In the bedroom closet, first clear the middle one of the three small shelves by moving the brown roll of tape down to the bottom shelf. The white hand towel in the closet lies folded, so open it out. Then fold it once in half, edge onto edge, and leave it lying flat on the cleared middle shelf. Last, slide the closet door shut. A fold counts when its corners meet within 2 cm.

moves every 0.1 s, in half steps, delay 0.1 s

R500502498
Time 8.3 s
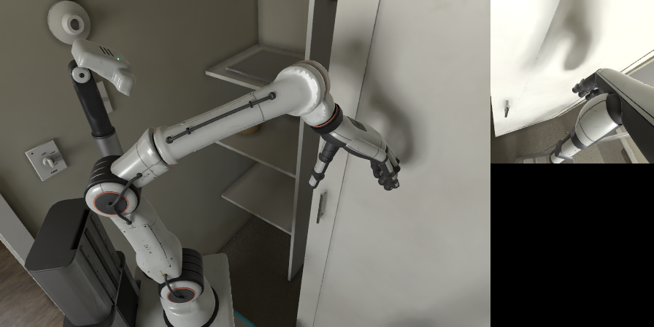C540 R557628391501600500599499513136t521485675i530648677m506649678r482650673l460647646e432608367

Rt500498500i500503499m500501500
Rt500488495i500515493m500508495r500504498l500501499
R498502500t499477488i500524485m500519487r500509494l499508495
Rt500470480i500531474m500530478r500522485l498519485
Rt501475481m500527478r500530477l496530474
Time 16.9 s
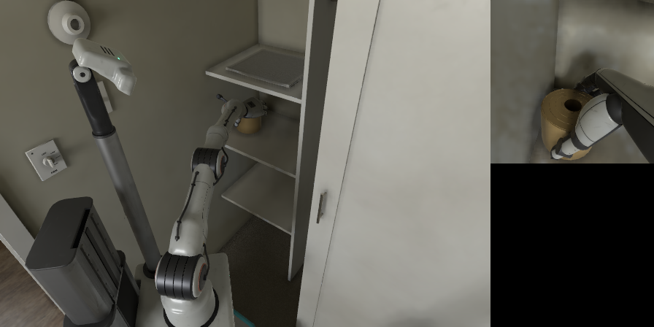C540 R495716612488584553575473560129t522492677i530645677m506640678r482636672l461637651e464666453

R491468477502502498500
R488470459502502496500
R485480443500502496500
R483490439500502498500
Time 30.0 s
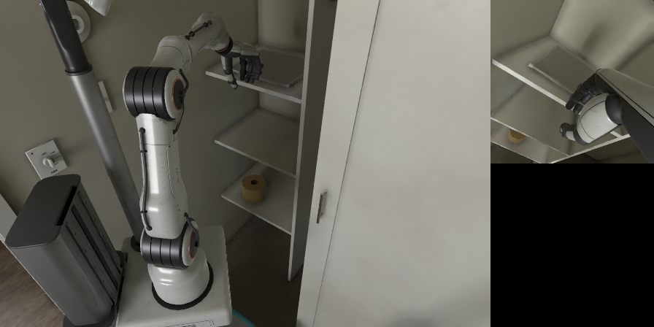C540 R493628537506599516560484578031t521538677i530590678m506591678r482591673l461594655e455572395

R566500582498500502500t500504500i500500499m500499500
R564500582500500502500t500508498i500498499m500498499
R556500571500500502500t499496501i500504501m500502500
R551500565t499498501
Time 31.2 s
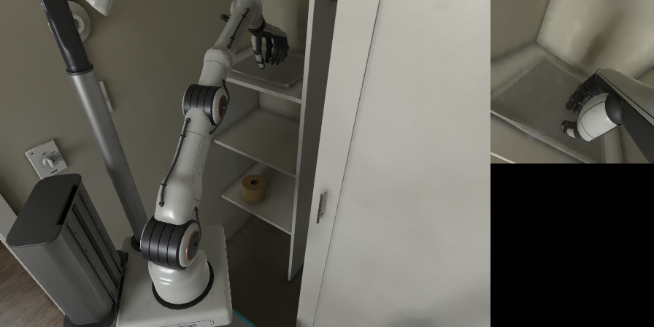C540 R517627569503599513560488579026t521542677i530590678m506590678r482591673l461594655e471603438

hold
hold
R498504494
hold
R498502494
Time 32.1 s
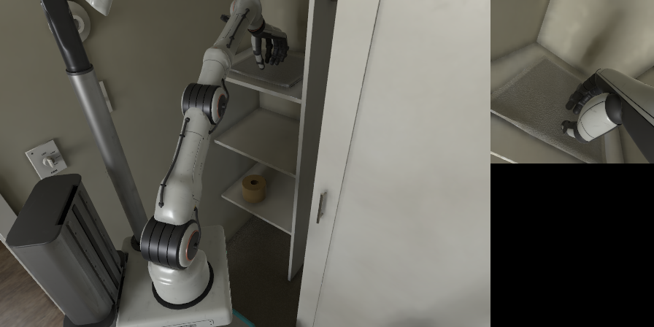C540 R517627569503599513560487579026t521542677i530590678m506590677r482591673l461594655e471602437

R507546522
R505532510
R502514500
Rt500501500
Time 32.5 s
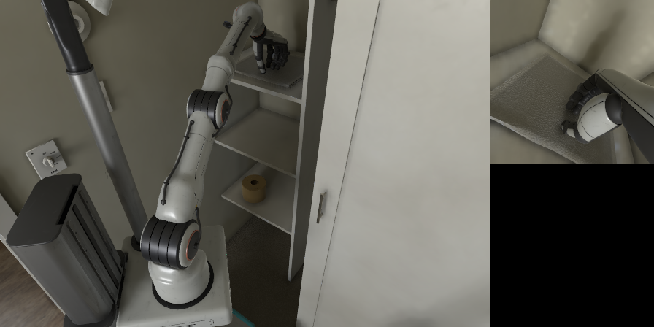C540 R519634573503599513560488579026t521542677i530590678m506590677r482591673l461594655e472609441

hold
hold
Rt500504500i500498500m500498500r500497500l500497500
Rt500506500i500496500m500496500r500495500l500494500
Ri500495500r500495500
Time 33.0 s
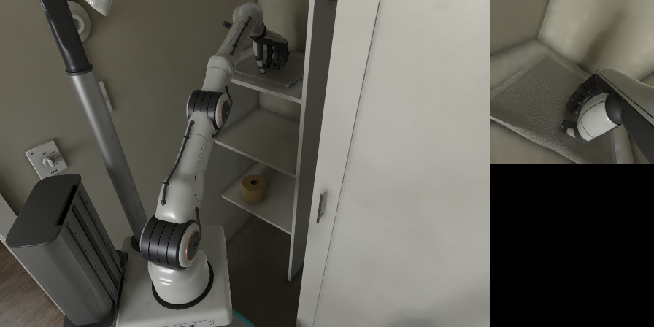C540 R519634573503599513560488579024t521544677i530589678m506589678r482589673l461592655e472609442

Rt500505500i500495500m500496500r500495500l500494500
Rt500505500i500495500m500496500r500495500l500494500
Rt500505500i500495500m500496500r500495500l500494500
Rt500505500i500495500m500496500r500495500l501494500
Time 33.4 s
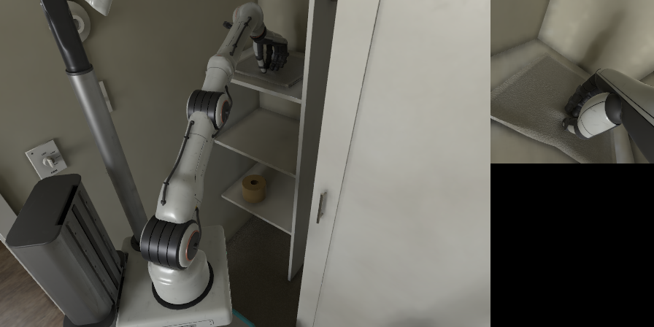C540 R519634574503599513560488579012t521550677i530582678m506584678r482583673l460584655e472609442

Rt500506500i500495500m500495500r500495500l501494500
Rt500506500i500494500m500495500r500495500l500494500
Rt500506500i500494500m500495500r500495500l500494500
Rt500507499i500493499m500495500r500495500l500495500
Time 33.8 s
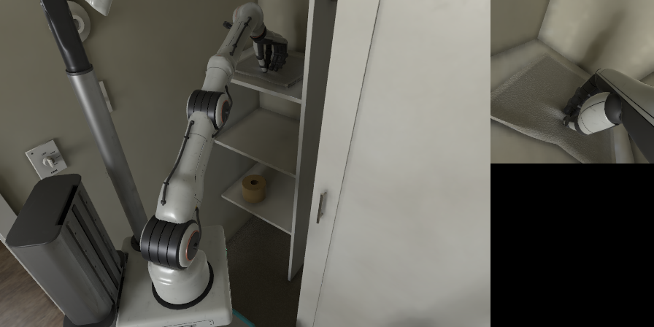C540 R519634574503599513560487579003t521554678i530577679m506579678r482577673l461577655e472609442

Rt500503499i500492499m500495500r500495500
Ri500496499m500494500r500496500
Rm500493499
Rt501509497i499495498m500498498
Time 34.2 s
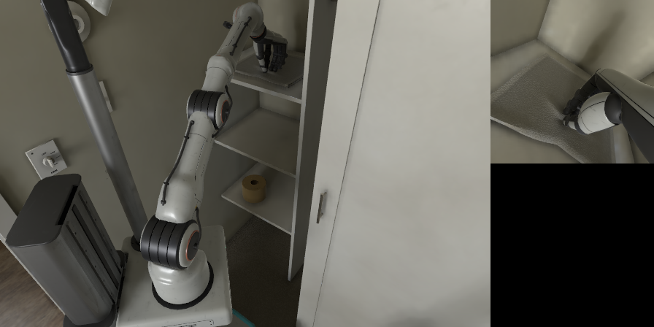C540 R519634574503599514560487579000t521553678i530574679m506575679r482571673l461572655e472609442

Rt501517495i499491497m500497497
Rt502523492i499487495m500495496
Rt502525492i499486495
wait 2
R495494490
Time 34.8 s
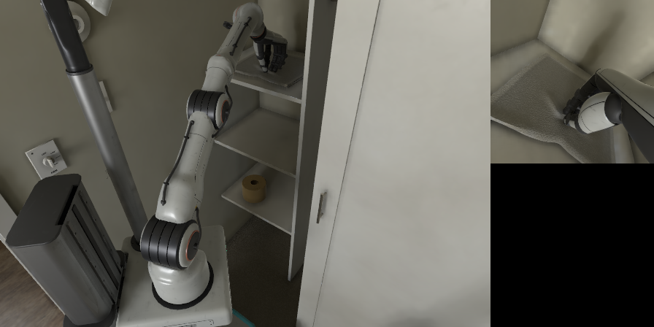C540 R519634574503599513560487579000t521557677i531575679m505574678r482570673l461572655e472609442

R491482483
R481478473
R474482465m501495498
R468486456
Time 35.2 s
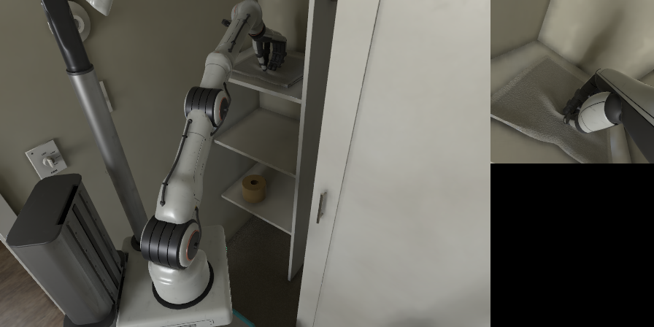C540 R517631571503599513560488579000t521558677i531575679m505574678r482570673l461572655e471604438

R465492450
R459494444
R455498441498500500500
R455502439
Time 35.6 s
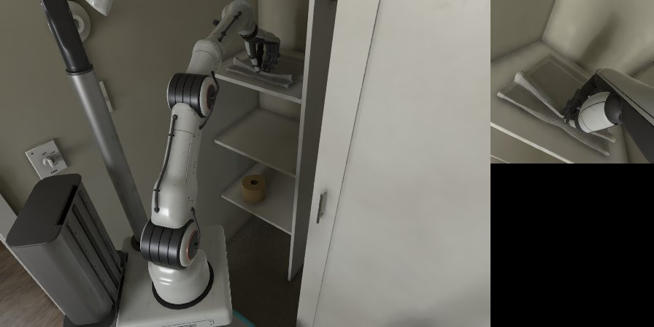C540 R509629561503599514560487579000t521558677i531575679m506574678r482570673l461572655e465588424

R457506440
R459508442
R463514448
R466518454
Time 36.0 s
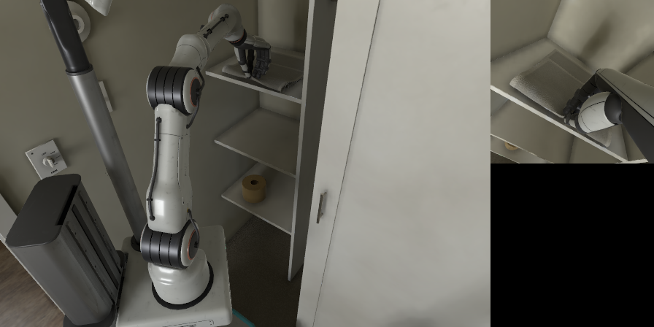C540 R500630549504599514560487579000t521558677i531575679m506574678r482570673l461572655e460578410

R470518458
R478514467
R489508481
hold
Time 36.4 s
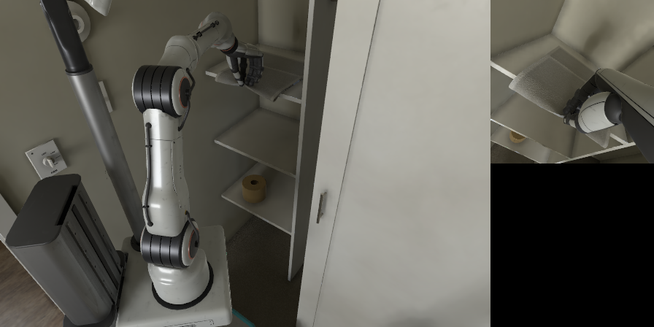C540 R493633540504599514560487579000t521558677i531575679m506574678r482570673l461572655e456574401

hold
R500500498
hold
R500498498
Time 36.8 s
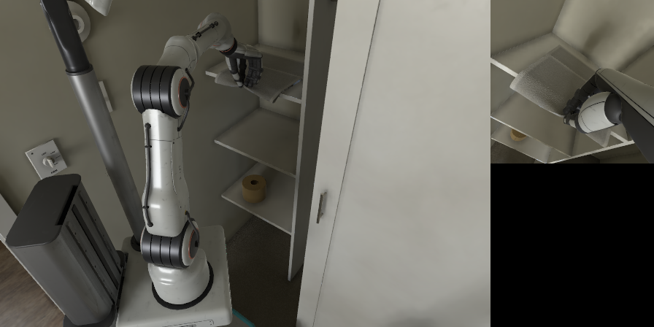C540 R493634540503599513560488579000t521558677i531575679m506574678r482570673l461572655e456574400

R500498498
hold
R500500498
hold
hold
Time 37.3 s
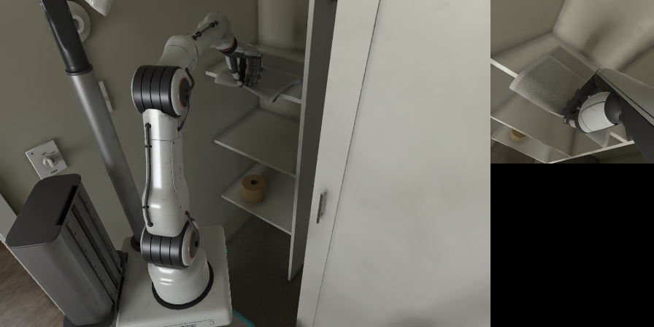C540 R493633540503599513560488579000t521558677i531575679m506574678r482570673l461572655e456574401

hold
Rt502519493i498487495m500496498r500501500l500502500
Rt501507496i498498498m500504499r499508500l499507500
Rt500492499i498509499m500512500r500513500l499515500
Rt500485500i499509498m500515501r500520501l499517500
Rt501483501i500515499m500513501r500514500l500509500
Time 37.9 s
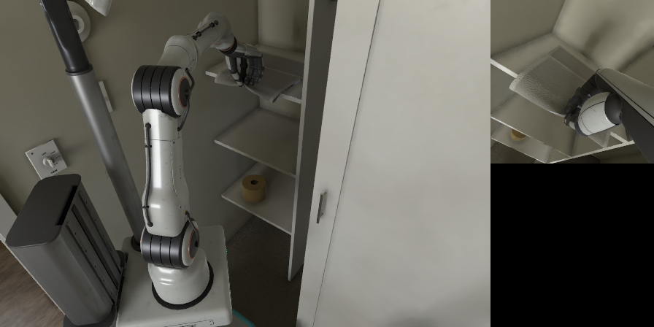C540 R493633540503599513560488579004t521555676i530580678m506582677r482580673l460583655e456574401

Rt500490500i500509500m500506500l501507500
Rt500497500
Rl501504500
Rt500501500i500499500
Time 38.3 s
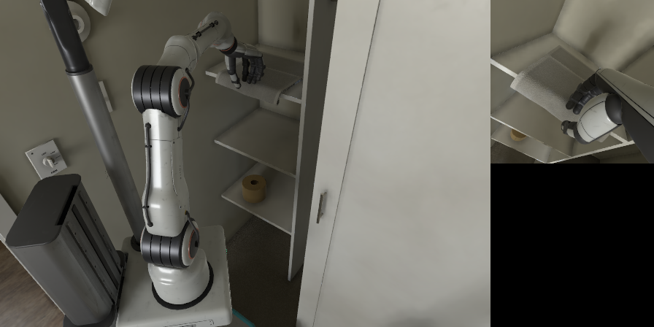C540 R493633540503599513560488579027t521542676i530591678m506590678r482591673l461593655e456574401

hold
hold
hold
hold
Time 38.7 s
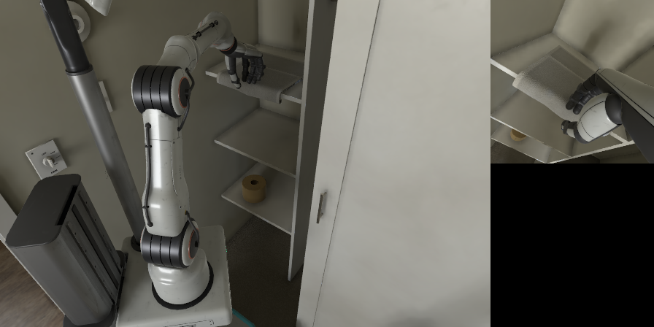C540 R493633540503599513560488579026t521543676i530590678m506590678r482591673l461594655e456574401

R500502496
hold
hold
hold
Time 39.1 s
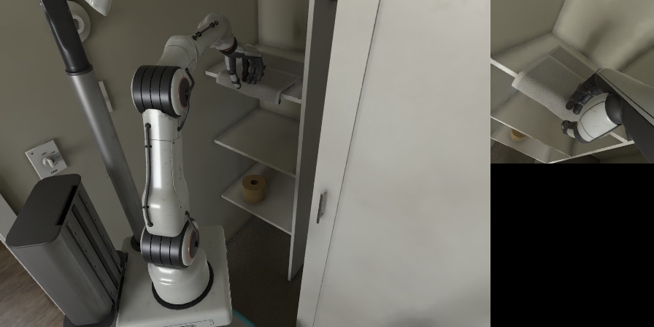C540 R493633540503599513560488579026t521543676i530590678m506590678r482591673l461594655e456574401

hold
R502472500
R508448508
R526456531
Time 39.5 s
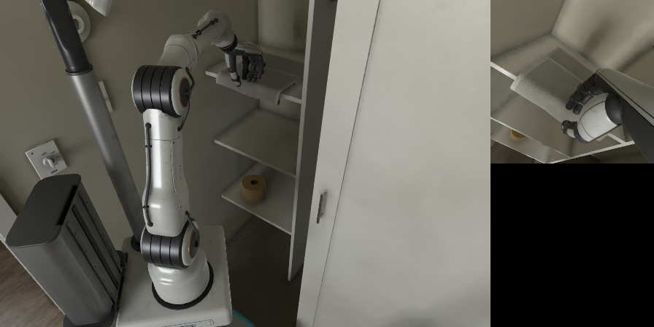C540 R494629541503599513560488579026t521543676i530590678m506590678r482591673l461594655e457574401

R547482561
R560500577
R564506580
R558510571
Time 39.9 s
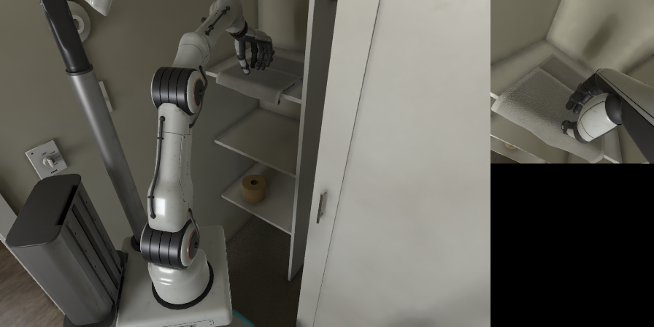C540 R504625554503599512560489579026t521543676i530590678m506590678r482591673l461594655e461582415

R551514561
R541516552
R536518544
R526518533
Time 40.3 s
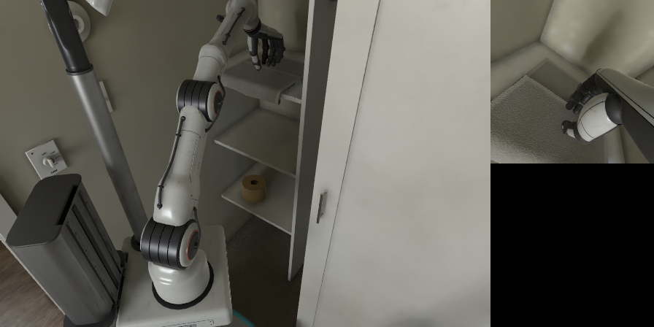C540 R514628568503599512560489579026t521543676i530590678m506590678r482591673l461594655e469598434

hold
R502504500
hold
hold
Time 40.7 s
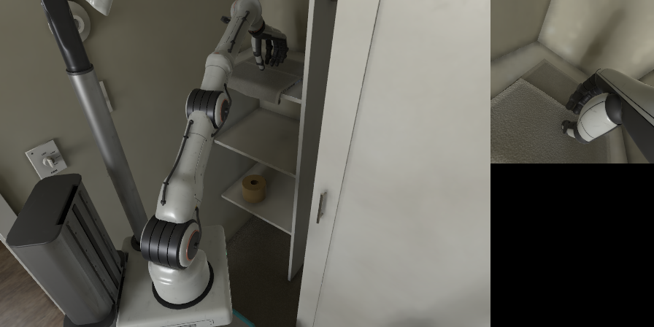C540 R517629571503599512560488579026t521543676i530590678m506590678r482591673l461594655e472608441

hold
hold
R496502494
R494502494
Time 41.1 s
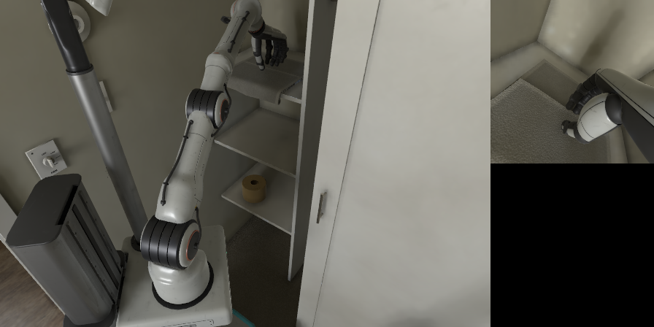C540 R517629571503599513560488579026t521543676i530590678m506590678r482591673l461594655e472608441

hold
hold
hold
R506516500
R512526505
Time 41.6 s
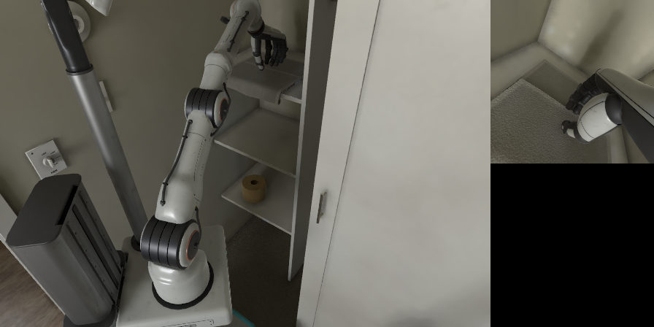C540 R517629571503599513560488579026t521543676i530590678m506590678r482591673l461594655e471607440

R512530505
R506520500
R502510496
R500506496
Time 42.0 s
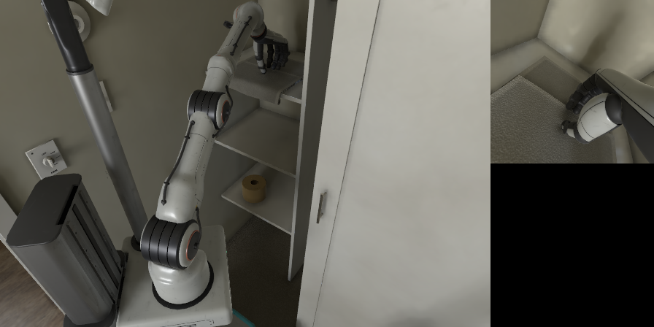C540 R519634573503599513560488579026t521543676i530590678m506590678r482591673l461594655e473609442

hold
hold
Rt500502500i500498500m500498500r500497500l500497500
Rt500504500i500495500m500496500r500495500l500494500
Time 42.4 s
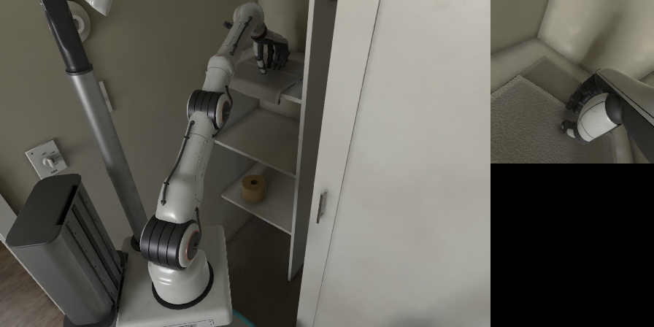C540 R519634573503599513560488579026t521543676i530590678m506590678r482591673l461594655e473609442

Rm500496500r500495500
Rt500504500i500495500m500495500r500495500l500494500
Rt500504500i500495500m500495500r500495500l500494500
Rt500504500i500495500m500495500r500495500l500494500
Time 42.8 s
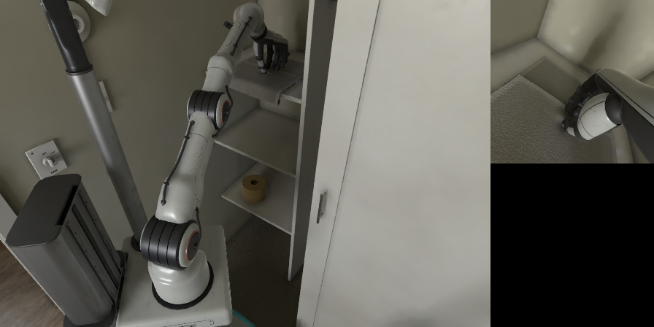C540 R519634573503599513560488579017t521546676i530584678m506585678r482585673l461586655e473609442

Rt500504500i500495500m500495500r500495500l500494500
Rt500505500i500495500m500495500r500495500l500494500
Rt500505500i500495500m500495500r500494500l500494500
Rt500505500i500494500m500495500r500494500l500494500
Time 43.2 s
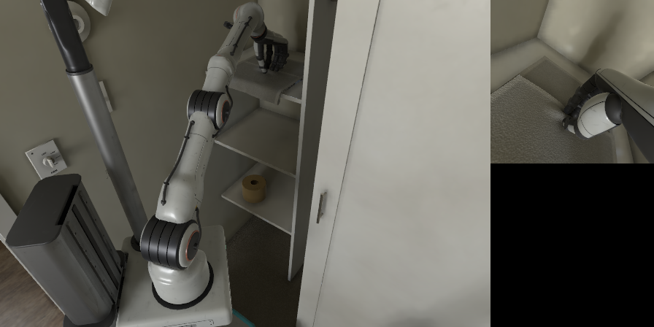C540 R519634573503599513560488579008t522550677i530578678m506580678r482578673l461579656e473609442

Rt500506500i500494500m500494500r500494500l500495500
Rt500507499i500493499m500494499r500494500
Rt500503499m500494499
Rt500508498i500494498m500498499
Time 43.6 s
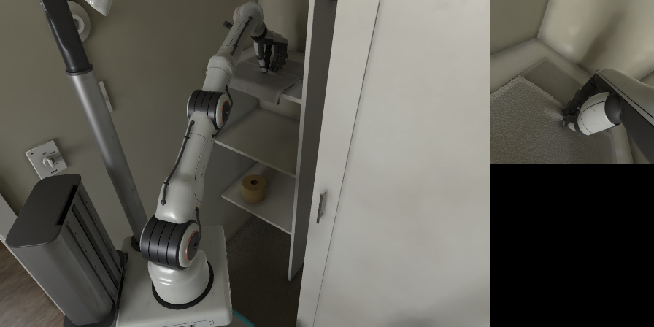C540 R519634573503599513560488579001t521552678i530574679m506574678r482571673l460573656e473609442

Rt501515496i499490497m500497499
Rt502523493i499487495m500496497
Rt502523492i498487495
Rt502523492m501495497
Ri498487495
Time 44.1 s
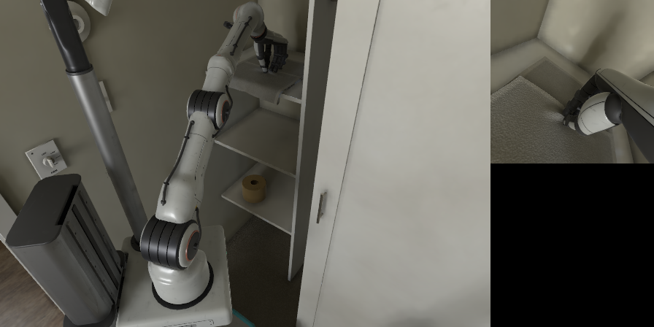C540 R519634573503599513560488579000t520554677i530573679m506573678r482570673l460573656e473609442

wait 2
R496492492
R493478486
R483470473
R474466463
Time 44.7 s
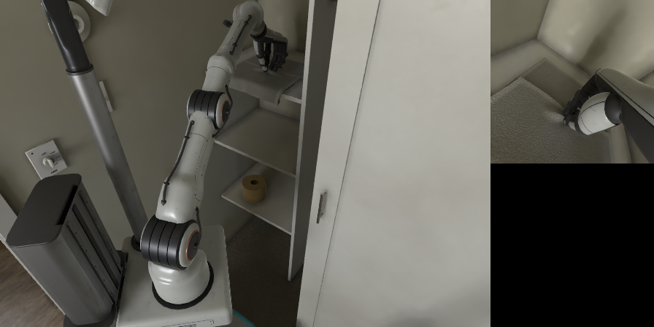C540 R519632572503599513560488579000t520554677i531572679m506573678r482570673l460573656e472609441

R468466458
R472476460
R483490475
R493498490
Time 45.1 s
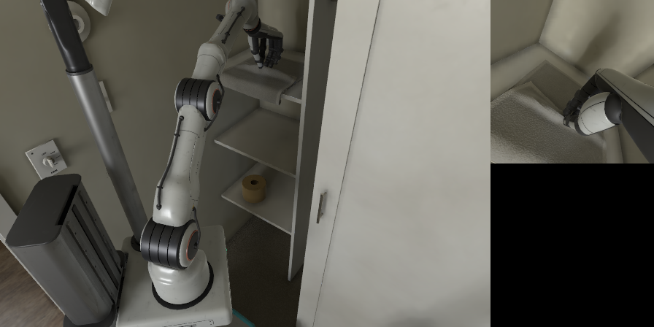C540 R513625565503599513560488579000t520555677i531572679m506573678r482570673l460573656e468595431

hold
hold
hold
hold
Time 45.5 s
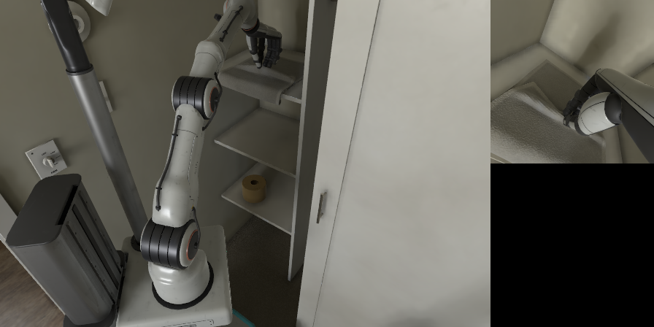C540 R512625564503599513560488579000t520555677i531572679m506573678r482569673l460573656e467594430

R500500496
R502498496
hold
hold
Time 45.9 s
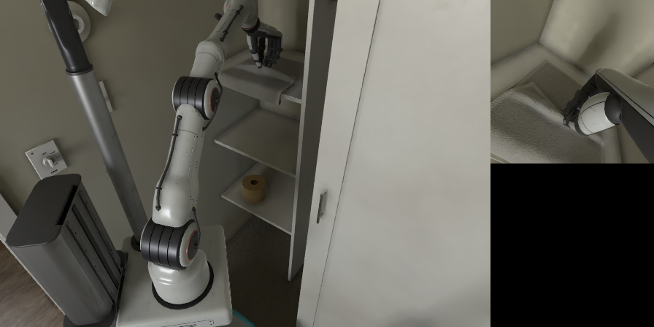C540 R513624564503599513560488579000t520555677i531572679m506573678r482569673l460573656e468594430

R498502498
hold
R489500485t504531488i498482493m500492497
R472496462502500496500t505538483i497478490m500490495
R455490441504500494500t505537484
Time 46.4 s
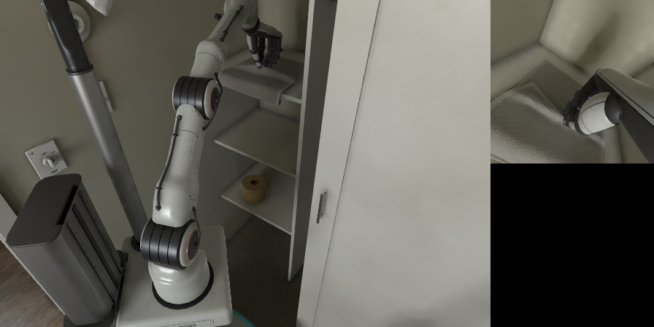C540 R512625563503599513560488579000t521557677i531569678m506574678r482570673l460573656e467593429

R448490431504500494500t505536484
R446496429504502494500i496482492m502488495
R446500429504502492500
R446506431507500490500i497480491
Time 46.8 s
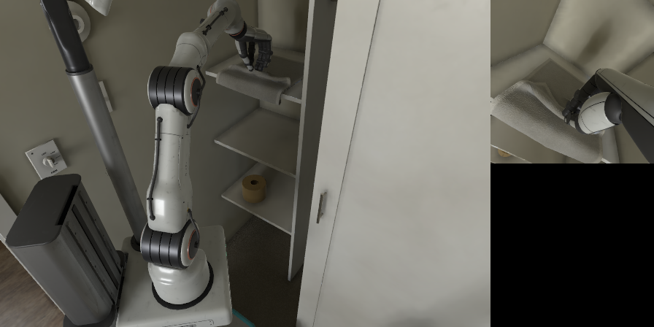C540 R502623550508598517560482578000t520559676i531570678m505575678r482569673l460573656e459578410

R448510429509500490500t506535484
R448514429509500488500
R448516429511502487500
R448518429511502487500m501488494
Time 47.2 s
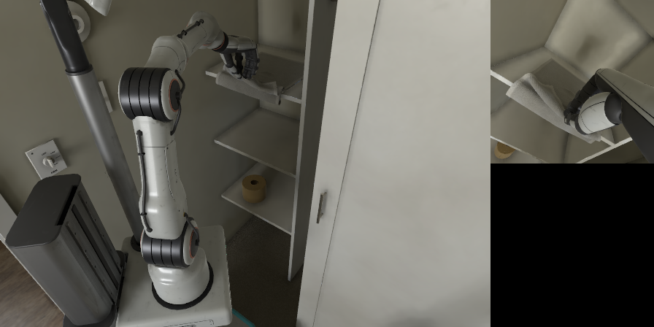C540 R490624536516596524558471576000t520559676i528571678m505574678r482569673l460573656e453571389

R450520433511500489500
R453522437513500489500
R455526439513502489500
R457526444513502489500
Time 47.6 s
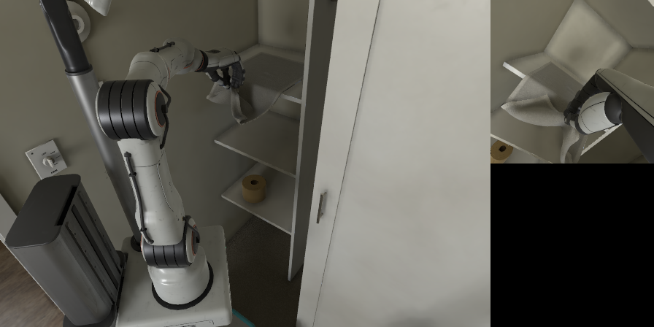C540 R479628522526590535555457572000t520559676i528571678m505574678r482569673l460573656e451569371

R459528446513500489500
R465526450513500489500
R472522460510500493500
R478518469506502494500
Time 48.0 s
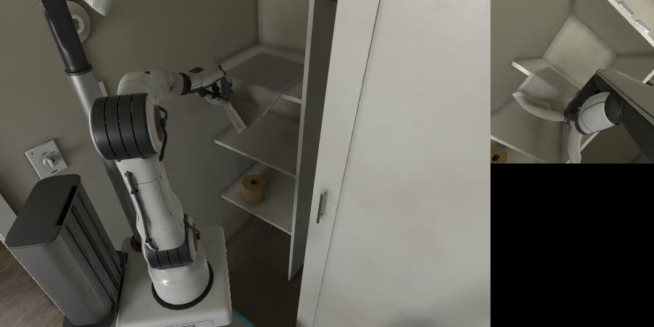C540 R470632511534583545550444566000t520559676i528571678m504574678r482569673l460573656e453569359

R480518471506502494500
R485512479504500496500
R495506490
hold
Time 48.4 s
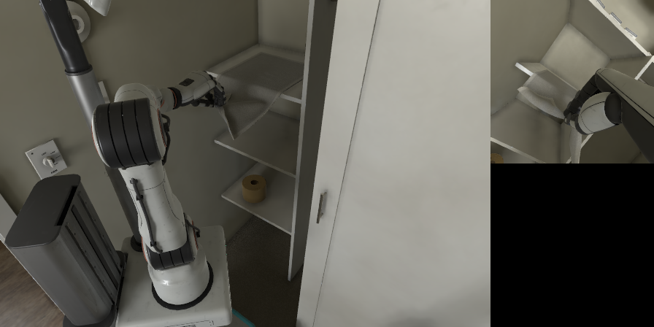C540 R465635505537578550547438562000t520559676i528571678m504574678r482569673l460573656e454570356

hold
hold
hold
R502502498
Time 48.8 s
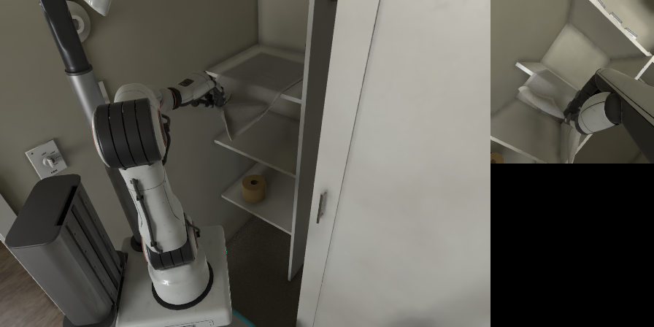C540 R465636505537579549548439563000t520559676i528571678m504574678r482569673l460573656e454570356

R504504498
hold
hold
hold
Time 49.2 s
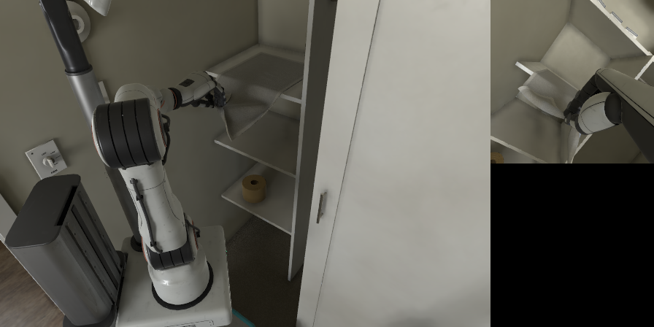C540 R466636505537579549548439563000t520559676i528571678m504574678r482569673l460573656e454570356

hold
hold
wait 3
R504526502
R508554506
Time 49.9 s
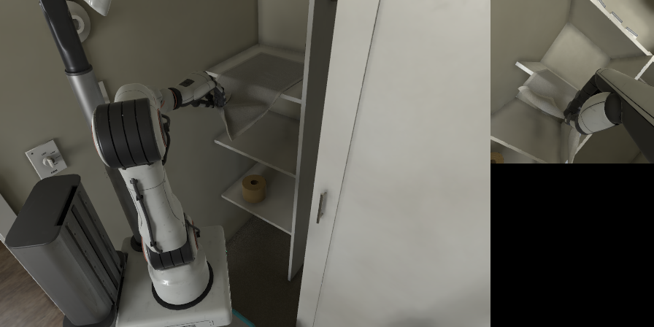C540 R466636505537579549548438563000t520559676i528571678m504574678r482569673l460573656e454570356

R510572509
R513576511
R517576517
R519574521
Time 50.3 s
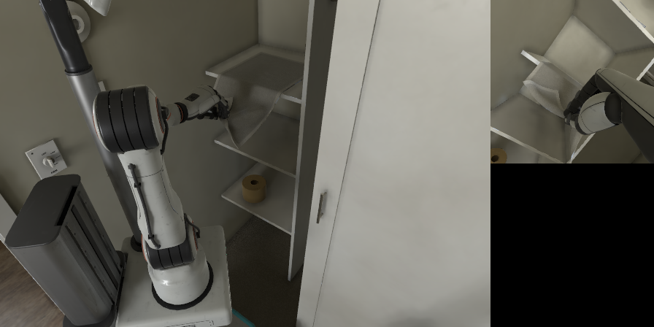C540 R468652508537579549548439563000t520559676i528571678m504574678r482569673l460573656e452569365

R523570525
R526568529
R528562534
R530558536
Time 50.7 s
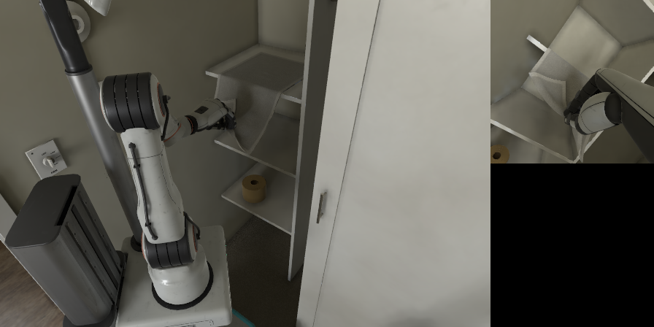C540 R473667515537579549548439563000t520559676i528571678m504574678r482569673l460573656e449569380

R532552538
R532546538
R528540534
R525532527
